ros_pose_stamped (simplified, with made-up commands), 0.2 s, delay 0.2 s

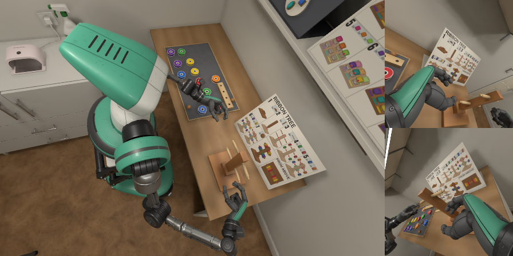R 379 -393 989, -2 98 -22, 99 0 -12, 35, tips 14 22 124, 24 72 125, 6 72 125, -10 40 66, -21 39 59. L 457 -76 1007, 8 -97 -24, -98 -13 17, 34, tips 15 -23 124, 24 -71 126, 7 -71 125, -10 -40 66, -21 -39 60. Base. Camera 92 -413 1783, 24 37 -90, 94 -30 13
right_pose: {position: {x: 0.3793, y: -0.3929, z: 0.9894}, orientation: {x: -0.578, y: -0.522, z: -0.408, w: 0.475}}
right_gripper: {position: 0.0353}
right_thumb: {thumb_x: 0.0145, thumb_y: 0.0217, thumb_z: 0.1240}
right_index: {index_x: 0.0238, index_y: 0.0719, index_z: 0.1252}
right_middle: {middle_x: 0.0058, middle_y: 0.0720, middle_z: 0.1251}
right_ring: {ring_x: -0.0102, ring_y: 0.0403, ring_z: 0.0660}
right_little: {little_x: -0.0211, little_y: 0.0386, little_z: 0.0592}
left_pose: {position: {x: 0.4567, y: -0.0759, z: 1.0070}, orientation: {x: 0.625, y: -0.480, z: 0.415, w: 0.455}}
left_gripper: {position: 0.0338}
left_thumb: {thumb_x: 0.0149, thumb_y: -0.0226, thumb_z: 0.1244}
left_index: {index_x: 0.0238, index_y: -0.0713, index_z: 0.1257}
left_middle: {middle_x: 0.0066, middle_y: -0.0715, middle_z: 0.1255}
left_ring: {ring_x: -0.0100, ring_y: -0.0401, ring_z: 0.0656}
left_little: {little_x: -0.0212, little_y: -0.0393, little_z: 0.0595}
base: {forward: 0.0000, left: 0.0000, turn_left: 0.000}

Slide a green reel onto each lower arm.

right_pose: {position: {x: 0.3686, y: -0.2961, z: 0.9839}, orientation: {x: -0.587, y: -0.605, z: -0.349, w: 0.408}}
right_gripper: {position: 0.0477}
right_thumb: {thumb_x: 0.0147, thumb_y: 0.0146, thumb_z: 0.1240}
right_index: {index_x: 0.0238, index_y: 0.0793, index_z: 0.1253}
right_middle: {middle_x: 0.0059, middle_y: 0.0794, middle_z: 0.1251}
right_ring: {ring_x: -0.0103, ring_y: 0.0406, ring_z: 0.0657}
right_little: {little_x: -0.0206, little_y: 0.0386, little_z: 0.0593}
left_pose: {position: {x: 0.4580, y: 0.0260, z: 0.9841}, orientation: {x: 0.684, y: -0.539, z: 0.330, w: 0.365}}
left_gripper: {position: 0.0470}
left_thumb: {thumb_x: 0.0148, thumb_y: -0.0143, thumb_z: 0.1244}
left_index: {index_x: 0.0238, index_y: -0.0795, index_z: 0.1257}
left_middle: {middle_x: 0.0066, middle_y: -0.0797, middle_z: 0.1255}
left_ring: {ring_x: -0.0100, ring_y: -0.0401, ring_z: 0.0658}
left_little: {little_x: -0.0215, little_y: -0.0386, little_z: 0.0599}
base: {forward: 0.0000, left: -0.0002, turn_left: 0.000}
